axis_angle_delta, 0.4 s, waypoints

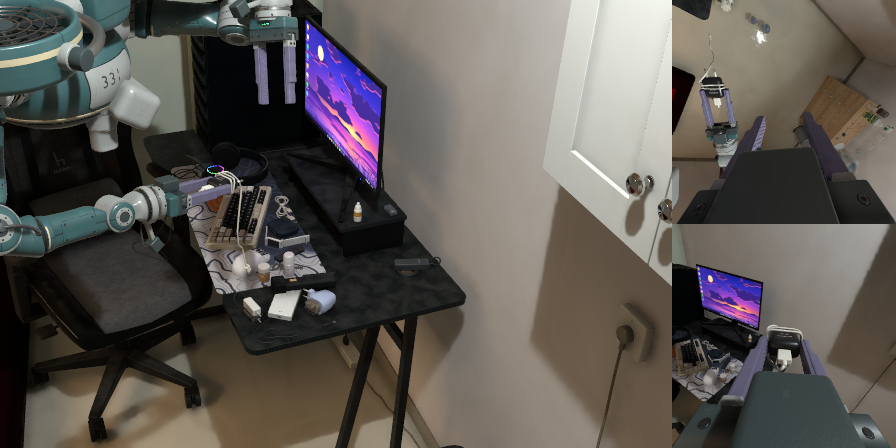R 292 76 1284, 38 91 -14, 92 -37 9, 41. L 417 91 1489, 21 -35 -91, 94 -18 28, 50. Camera 1054 -1221 2156, -31 78 -54, 92 38 3

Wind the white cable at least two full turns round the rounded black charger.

right position: 0.0 0.0 0.0; gripper: 3.2
